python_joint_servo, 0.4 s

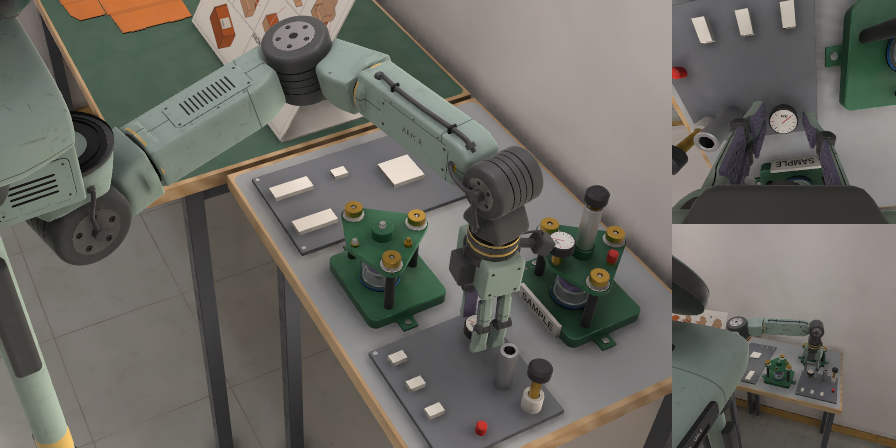R joints -11 104 87 95 -104 -92 107, 645 -320 44, 0 0 -100, 20 98 0, 47. Torso joints 591. Base. Camera 64 -927 1005, 37 62 -69, 86 -50 1
arm.servo_j([-0.196, 1.813, 1.517, 1.658, -1.816, -1.606, 1.873])
arm.gripper.move(0.047)
torso.move(0.591)
base.move(0.000, 0.000, 0.000)

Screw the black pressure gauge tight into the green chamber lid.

arm.servo_j([-0.197, 1.812, 1.518, 1.659, -1.815, -1.605, 1.864])
arm.gripper.move(0.029)
